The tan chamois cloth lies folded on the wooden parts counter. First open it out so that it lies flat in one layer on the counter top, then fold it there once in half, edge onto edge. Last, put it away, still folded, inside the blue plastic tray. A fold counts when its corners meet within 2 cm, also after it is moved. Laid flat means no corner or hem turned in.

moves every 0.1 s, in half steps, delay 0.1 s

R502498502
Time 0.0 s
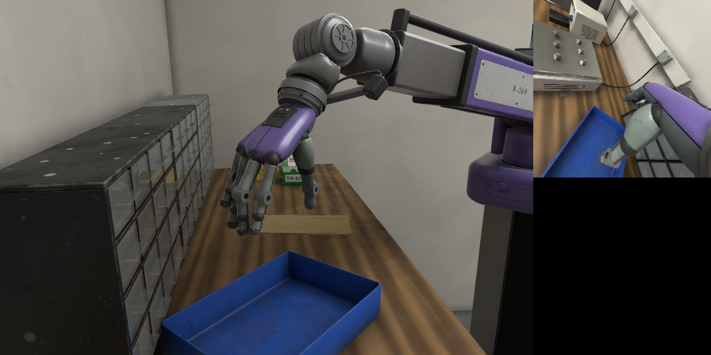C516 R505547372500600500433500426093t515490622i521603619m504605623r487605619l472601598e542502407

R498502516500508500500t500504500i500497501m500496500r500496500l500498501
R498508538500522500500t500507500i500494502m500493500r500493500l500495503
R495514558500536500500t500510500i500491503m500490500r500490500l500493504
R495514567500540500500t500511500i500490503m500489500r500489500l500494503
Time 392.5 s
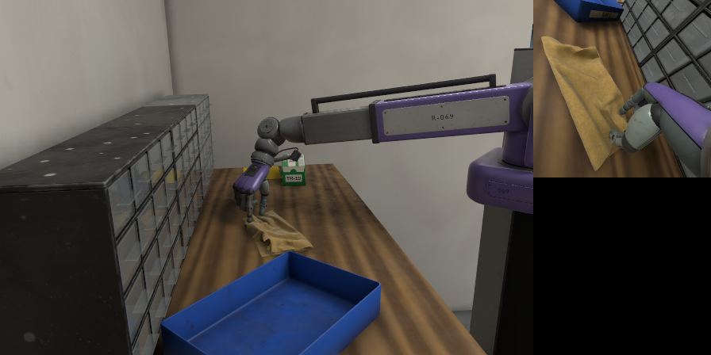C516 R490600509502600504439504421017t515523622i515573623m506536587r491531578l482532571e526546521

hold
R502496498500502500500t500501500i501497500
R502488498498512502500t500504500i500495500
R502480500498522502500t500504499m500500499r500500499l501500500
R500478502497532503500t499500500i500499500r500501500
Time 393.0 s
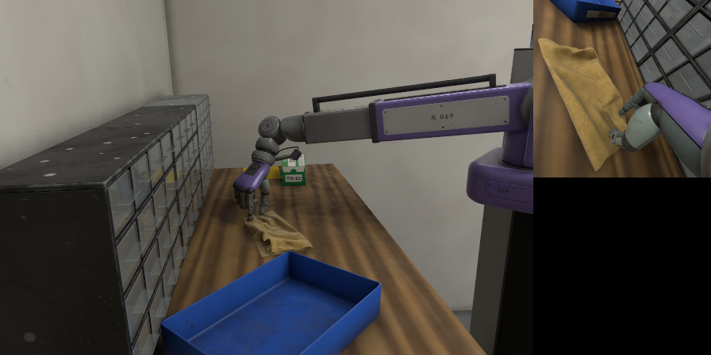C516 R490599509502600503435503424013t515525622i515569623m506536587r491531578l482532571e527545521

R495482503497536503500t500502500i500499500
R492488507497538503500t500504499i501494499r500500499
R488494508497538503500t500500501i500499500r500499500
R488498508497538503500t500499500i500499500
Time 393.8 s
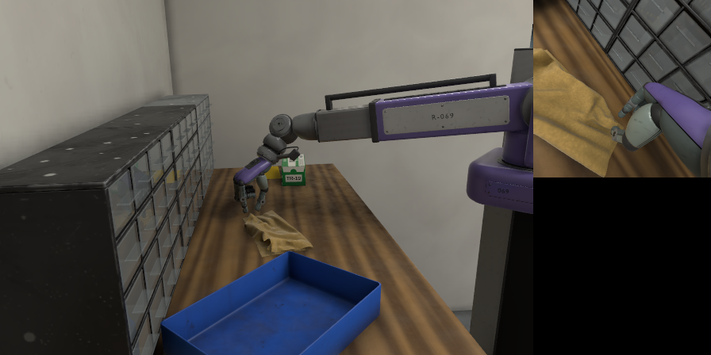C516 R487596511499600499409498459007t515529621i516565622m506536586r492531578l482532570e534543517

hold
R502506498500504500500
R502512498500506500500
R502516498500506500500
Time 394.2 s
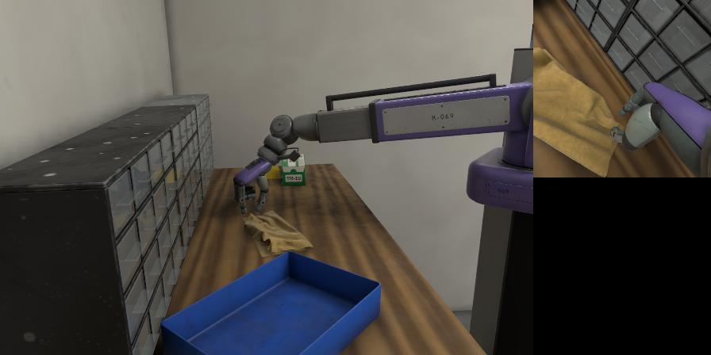C516 R487597511498600499408498460009t515528622i515567623m506536587r492531578l482532571e535544517

R502514500502506500500
hold
R502502498
hold
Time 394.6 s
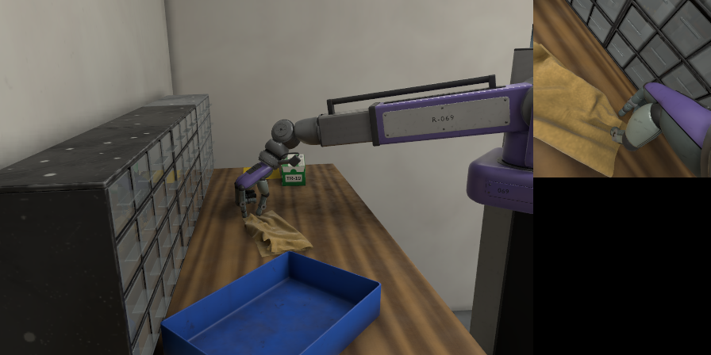C516 R487599511498600500407498463009t515528622i515567623m506536587r492531578l482532571e536546516

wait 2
Rt500503500
Rt500505500i500498500
hold
Rt500504500
Rt500504500i500497499
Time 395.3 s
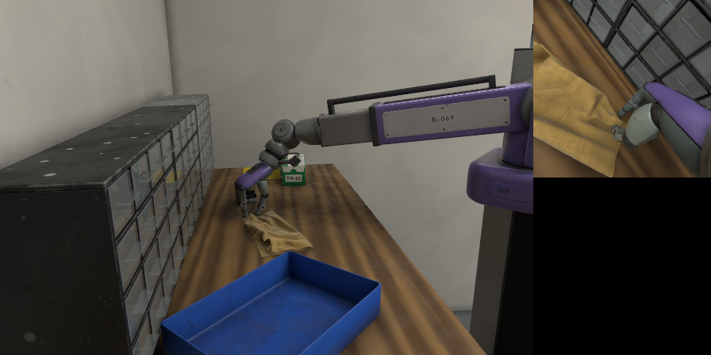C516 R487600511498600500407498463006t515531622i515567623m506536587r492531578l482532571e536546515

Ri500497499
Rt500503500i500498500
Rt500503500i500502500
Rt500503500
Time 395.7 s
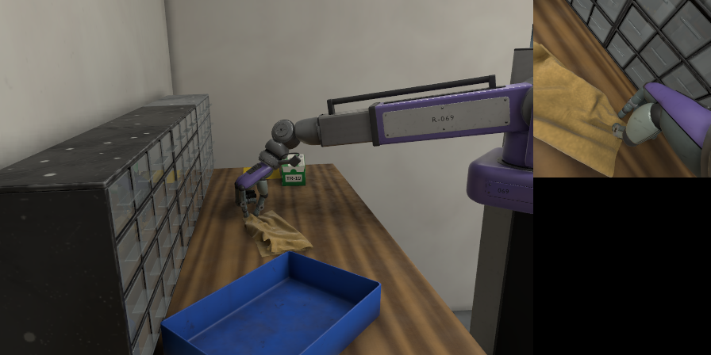C516 R487600511498600500407498463000t515536622i516563622m506536587r492531578l482532571e536546515

Rt500503500i500499500
Rt500503500i501496499
Rt500504500i501495499
Ri500498500
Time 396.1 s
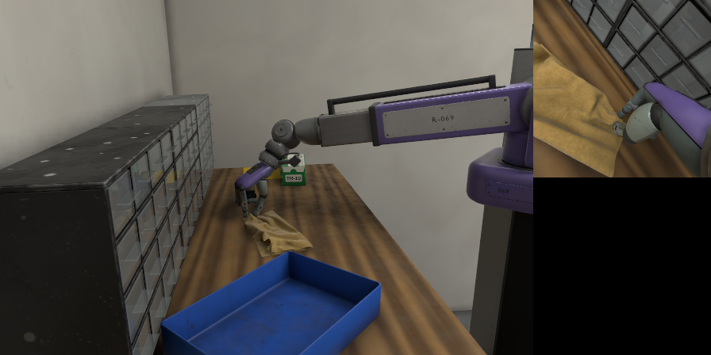C516 R487600511498600500407498463000t516539622i516563622m506536587r492531578l482532571e536546515

Rt499504500i499503501
Rt499504500
Rt499505500i500499500
Rt500506499i501496499m500499499
Rt500507499
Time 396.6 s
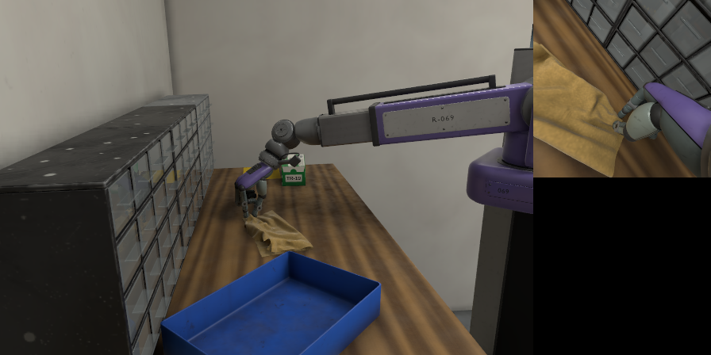C516 R487600511498600500407498463000t515540623i516564622m506537588r492531578l482532571e536546515

Rt499508498i500497499
Ri499504501
Ri499505501
hold
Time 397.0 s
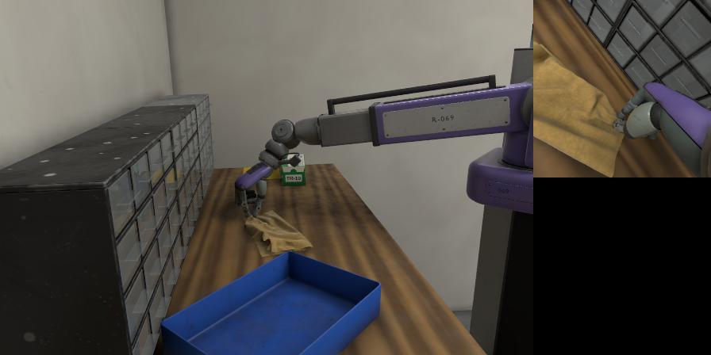C516 R487600511498600500407498463000t516542624i516561622m506538588r492531578l482532571e536546515

Ri500499500
Ri501496499
Ri501495499
hold
Rt499502499i499504501
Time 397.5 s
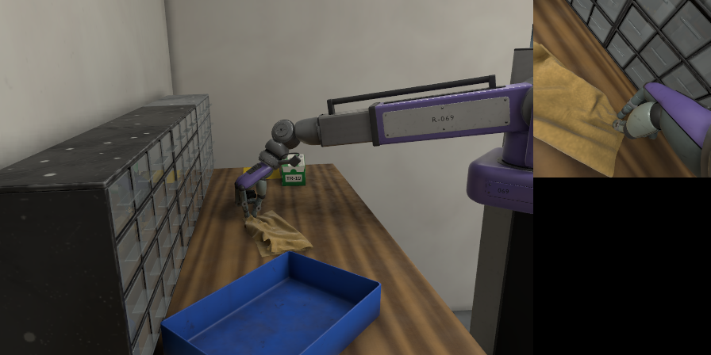C516 R487600511498600500407498463000t516542624i516560622m506538588r492531578l482532571e536546515

hold
Ri499503501
Ri500498500
Rt499503498i501496499
Ri501495499
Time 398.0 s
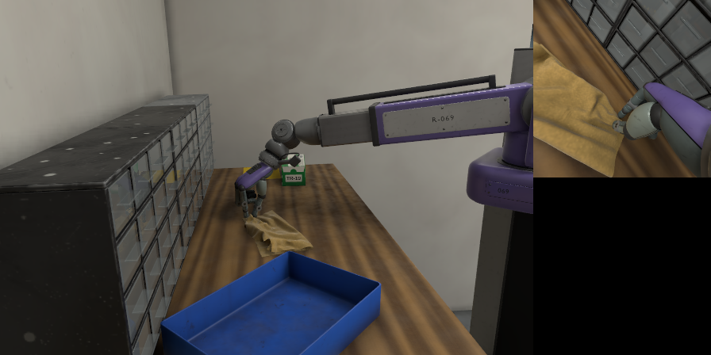C516 R487600511498600500407498463000t516540624i516563622m506537587r492531578l482532571e536546515

hold
Rt499501499i499504501
hold
Ri499504501
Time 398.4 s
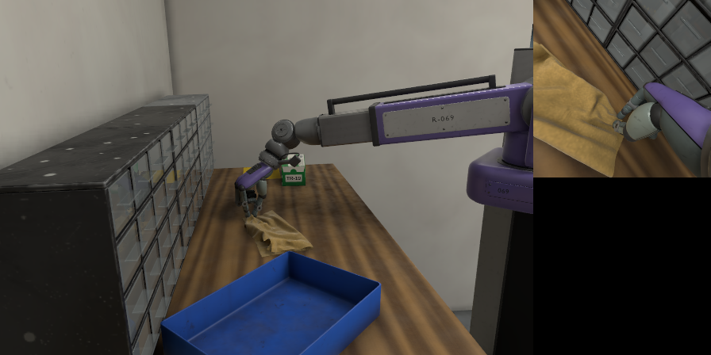C516 R487600511498600500407498463000t516540622i516561622m506537587r492531578l482532571e536546515

Rt499501500i500498500
Ri500496499
Ri501495499
hold
Ri499504501
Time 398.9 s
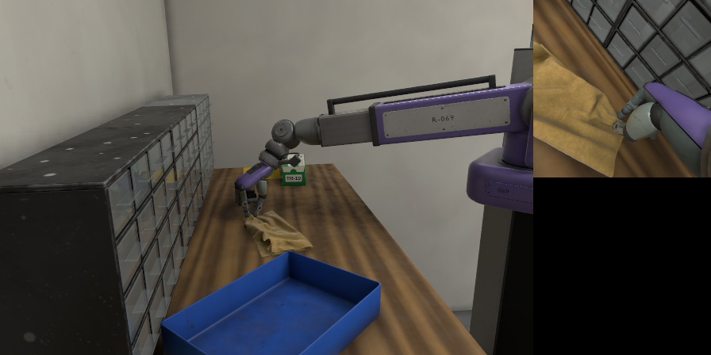C516 R487600511498600500407498463000t515539623i516559621m506537587r492531578l482532571e536546515

hold
Ri499503501
Ri501497499
hold
hold
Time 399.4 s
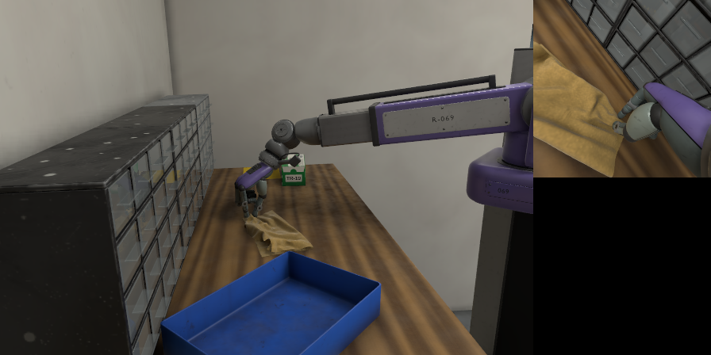C516 R487600511498600500407498463000t515539623i516562622m506537587r492531578l482532571e536546515

Ri499505501
Ri499507501
Ri499505501
hold
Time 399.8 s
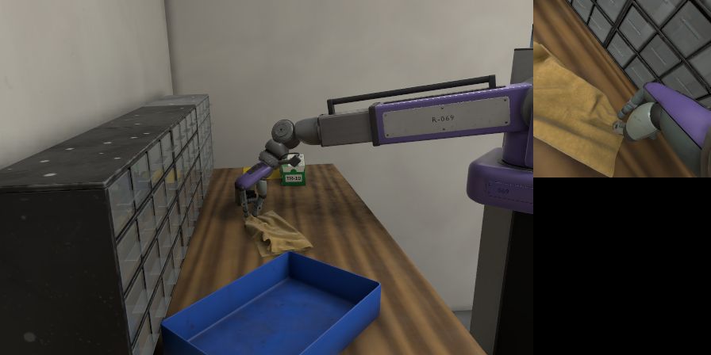C516 R487600511498600500407498463000t515539623i516561622m506537587r492531578l482532571e536546515

Ri500501500
Ri499500500
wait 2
Ri500499500
hold
Ri500498500
Ri500497500
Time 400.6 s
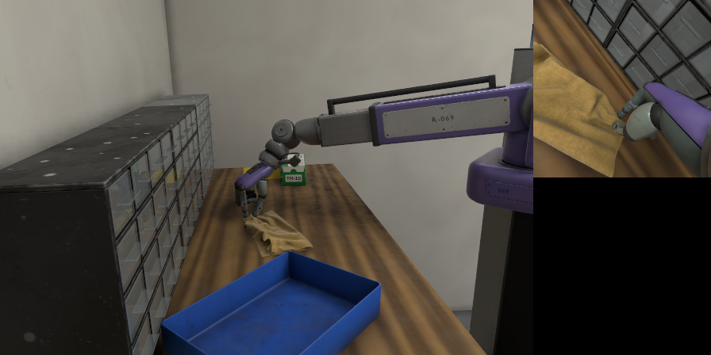C516 R487600511498600500407498463000t515539623i515565623m506537587r492531578l482532571e536546515

Ri501496499
Ri501495499
hold
Ri499504501
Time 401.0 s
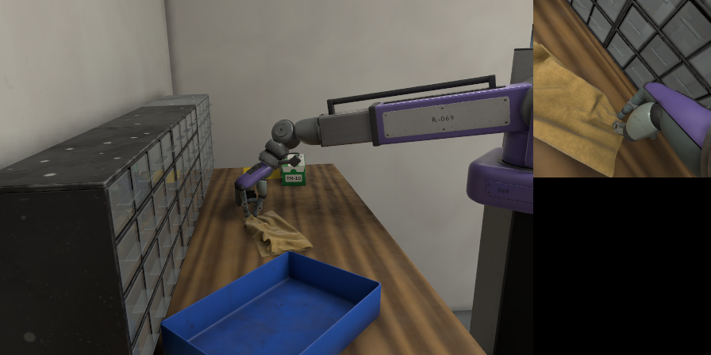C516 R487600511498600500407498463000t515539623i516560622m506537587r492531578l482532571e536546515

hold
Ri499503501
Ri500498500
Ri501496499
Ri501495499
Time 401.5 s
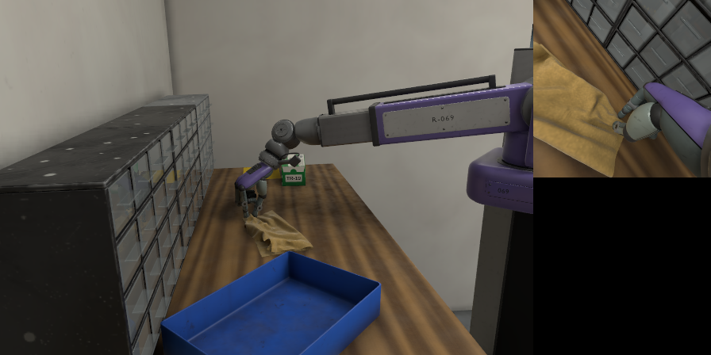C516 R487600511498600500407498463000t515539623i516563622m506537587r492531578l482532571e536546515

hold
Ri499504501
hold
Ri499503501
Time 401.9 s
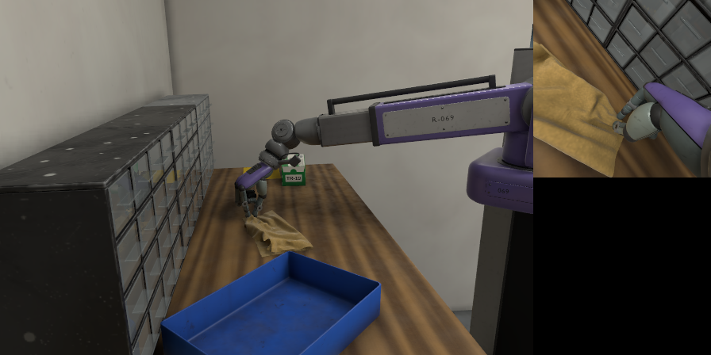C516 R487600511498600500407498463000t515539623i516561622m506537587r492531578l482532571e536546515

Ri501497499
hold
R500498500
Ri499505501
Ri499507501
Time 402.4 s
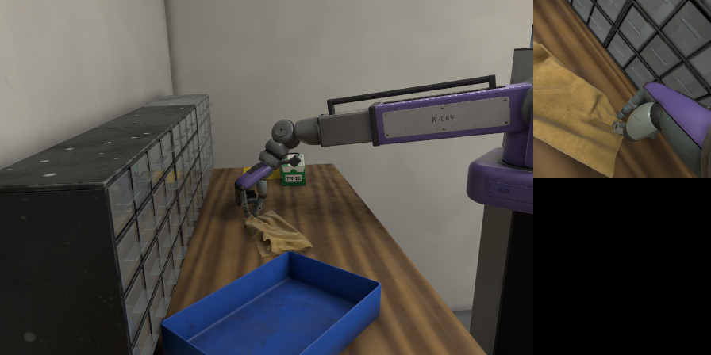C516 R487600511498600500407498463000t515539623i517559621m506537587r492531578l482532571e536546516

Ri499505501
hold
Ri500501500
Ri499500500
hold
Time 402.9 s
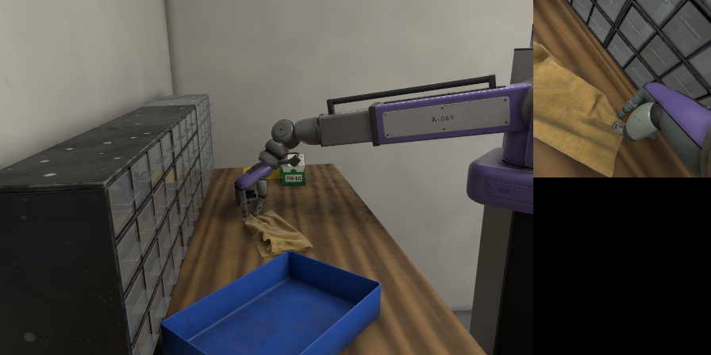C516 R487599511498600500407498463000t515539623i516565622m506537587r492531578l482532571e536546516

R502492498
R502482498i500499500
R500476500i500498500
R498472502
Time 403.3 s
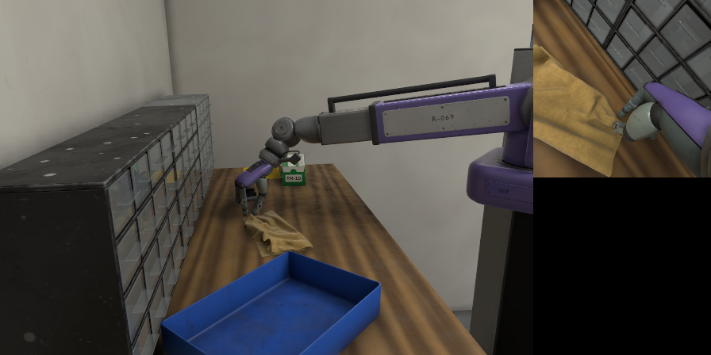C516 R487598511498600500407498463000t515539623i515565623m506537587r492531578l482532571e536545515

R495474505i500497500
R494474507i501496499
R494474509i501495499
R494476507
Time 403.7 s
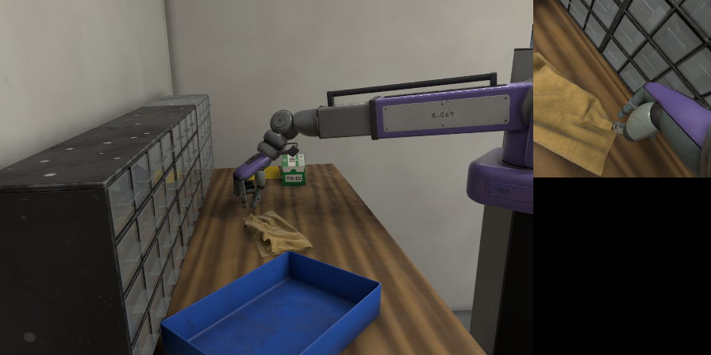C516 R486593512498600500407498463000t515539623i516561622m506537587r492531578l482532571e535541516

R495482505i499504501
hold
Ri499504501
Ri500498500
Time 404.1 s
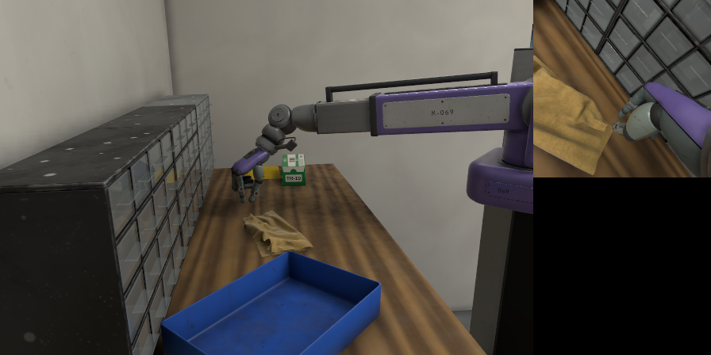C516 R485590513498600500407498463000t515539623i516563622m506537587r492531578l482532571e534538517

Ri501496499
Ri501495499
hold
Ri499504501
hold
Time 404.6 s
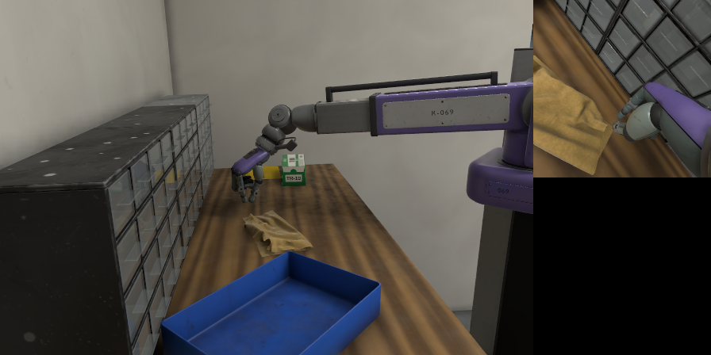C516 R485590513498600500407498463000t515539623i517559621m506537587r492531578l482532571e534538517

R502502498t499492499i499505501
R505512495t499488499i499506501
R508520492t500489499
R508524490
